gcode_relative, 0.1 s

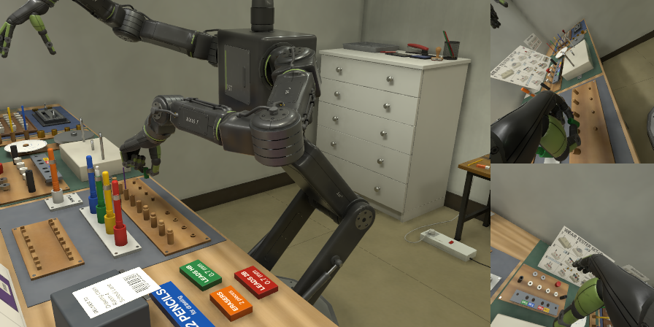R 605 -232 356, 0 0 -100, 100 0 0, 96, tips 15 -12 123, 21 106 124, 4 106 125, -13 107 122, -28 104 102. L 395 81 76, 3 -6 -100, -47 88 -7, 2, tips 18 -34 106, 18 -57 108, 6 -44 69, -10 -41 61, -21 -41 55. Base. Camera 629 1128 505, -41 -84 -36, -90 44 0

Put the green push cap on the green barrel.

T2 G91 G1 X17.2 Y8.0 Z11.9 A0.0 B0.0 C0.0 S0.1
